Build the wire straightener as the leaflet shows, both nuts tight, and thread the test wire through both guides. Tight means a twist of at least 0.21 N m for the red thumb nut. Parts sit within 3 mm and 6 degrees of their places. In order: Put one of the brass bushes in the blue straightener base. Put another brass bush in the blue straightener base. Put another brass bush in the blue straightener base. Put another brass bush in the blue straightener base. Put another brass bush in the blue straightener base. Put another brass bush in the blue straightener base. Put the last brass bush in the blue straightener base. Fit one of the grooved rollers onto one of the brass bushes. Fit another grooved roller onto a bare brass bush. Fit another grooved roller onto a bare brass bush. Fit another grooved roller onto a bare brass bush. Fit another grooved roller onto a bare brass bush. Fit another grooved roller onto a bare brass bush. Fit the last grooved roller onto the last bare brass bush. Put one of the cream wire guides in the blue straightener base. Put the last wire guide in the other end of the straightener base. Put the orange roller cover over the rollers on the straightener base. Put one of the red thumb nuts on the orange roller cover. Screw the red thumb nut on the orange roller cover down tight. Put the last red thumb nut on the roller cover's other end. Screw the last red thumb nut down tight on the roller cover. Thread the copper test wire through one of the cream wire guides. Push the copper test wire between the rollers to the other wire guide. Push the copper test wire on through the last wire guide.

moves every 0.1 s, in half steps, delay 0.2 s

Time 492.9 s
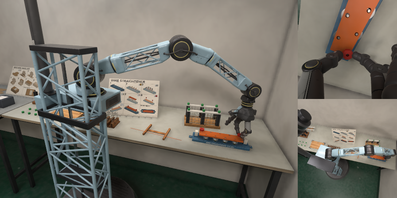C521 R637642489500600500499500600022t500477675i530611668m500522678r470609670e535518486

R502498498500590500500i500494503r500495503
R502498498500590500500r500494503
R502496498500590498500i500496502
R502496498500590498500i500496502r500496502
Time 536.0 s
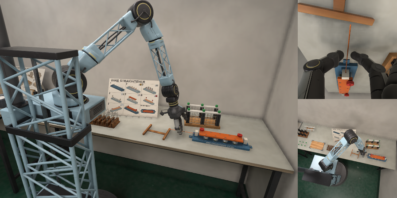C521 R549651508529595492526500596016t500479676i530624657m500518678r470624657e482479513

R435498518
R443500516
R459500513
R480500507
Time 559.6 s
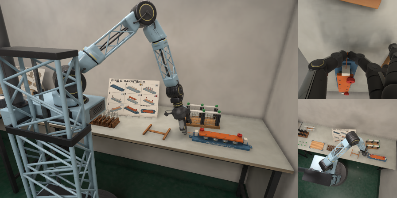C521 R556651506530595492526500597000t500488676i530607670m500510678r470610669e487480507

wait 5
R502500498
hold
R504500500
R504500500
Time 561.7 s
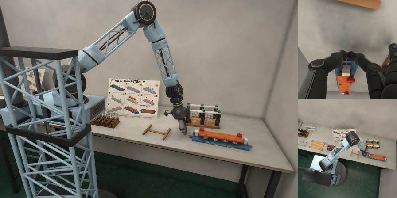C521 R555651506530595492526500597000t500488676i530607670m500510678r470610669e487480508

hold
hold
R504500498
R506500498
hold
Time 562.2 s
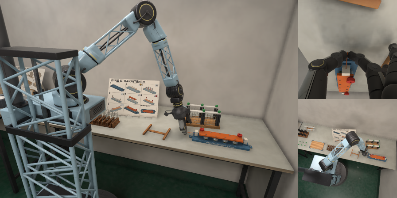C521 R556651506530595492526500597000t500488676i530607670m500510678r470610669e487480507

R502500500
hold
hold
R502500500
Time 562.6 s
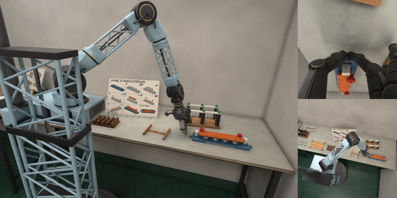C521 R557651506530595492526500597000t500488676i530607670m500510678r470610669e487480507

R504500500
hold
hold
hold
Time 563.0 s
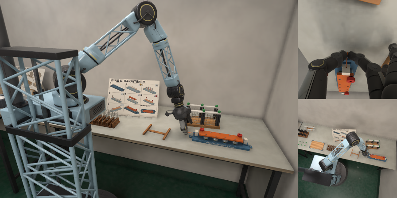C521 R557651506530595492526500597000t500488676i530607670m500510678r470610669e488481506

R502500498
R504500498
hold
hold
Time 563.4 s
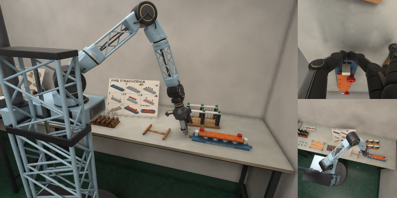C521 R557651506530595492526500597000t500488676i530607670m500510678r470610669e488481506

R500500500
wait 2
R502498500
R506498498
R516500495
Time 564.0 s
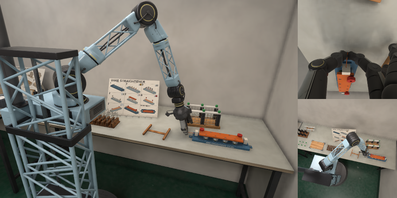C521 R558651506530595492526500597000t500488676i530607670m500510678r470610669e488481506

R524500492
R528500492
R528498492
R525500490
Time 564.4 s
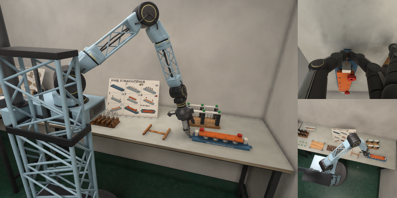C521 R562651505530595492526500597000t500488676i530607670m500510678r470610669e491482502

R524500492
R514498495
hold
R502498500
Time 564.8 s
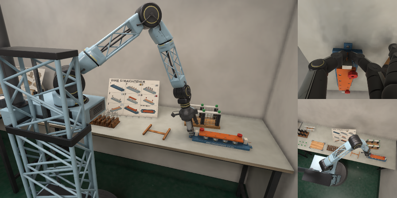C521 R567651503529595492526500597000t500488676i530607670m500510678r470610669e493483498

R502500500i500501499m500496498
Rt500502499m500497499r500504497
Rt500501500m500499500r500501499
R502498500t500499500i500500501m500499500r500501500
Rm500500499
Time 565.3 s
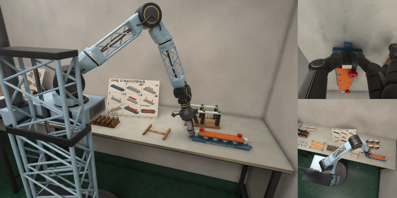C521 R567651503529595492526500597000t500488676i530608670m500510678r470610669e493483498

Rt500498500m500501499
Rr500500501
Rt500496500m500503500r500498502
R502496498t500491500i500506496m500506500r500504497
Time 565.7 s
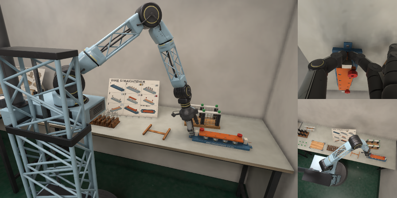C521 R567651503529595492526500597001t500487676i530607671m500512678r470610668e493483498

R500490498t500487500i500510493m500509500r500507494
R498472500500500502500t500485500i500508494m500511500r500509493
R492450503500500506500t500488500i500512490m500511500r500511491
R484426503503500512500t500490500m500511500r500509493
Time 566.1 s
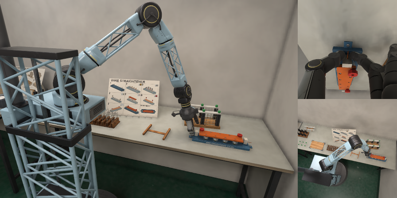C521 R567649503529595492526500597017t500478676i530613667m500519678r470614666e493480496

R476410508505500516500t500490500i500509492m500511500r500506495
R471404510505500516500i500508493m500508500
R469408510503500516500i500505496m500505500
R474428508503500514500i500505496
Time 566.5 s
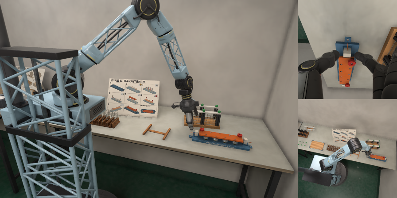C521 R563632504522597494526500597044t500465676i530619662m500532678r470624657e487468480

R482450503503500510500
R490476503
hold
Ri500502498
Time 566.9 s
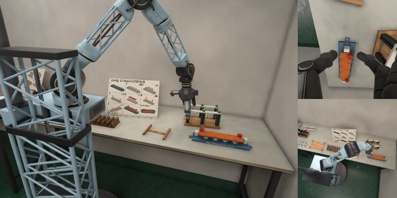C521 R558618506515599496526500597050t500462676i530623658m500535678r470624657e481462473

hold
hold
hold
hold
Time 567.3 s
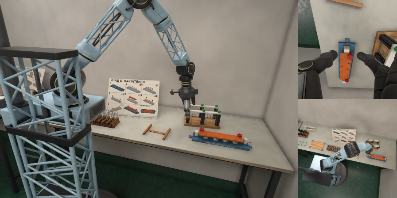C521 R558618506514599496526500597050t500462676i530623659m500535678r470624657e482462473

hold
hold
hold
hold
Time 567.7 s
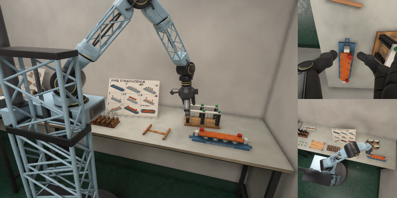C521 R558618506514599496526500597050t500462676i530623659m500535678r470624657e482462473

hold
hold
hold
hold
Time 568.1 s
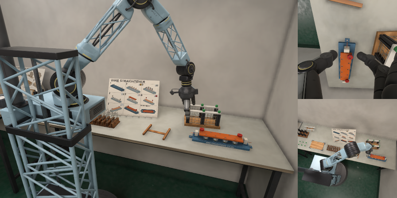C521 R558618506514599496526500597050t500462676i530623659m500535678r470624657e482462473

done
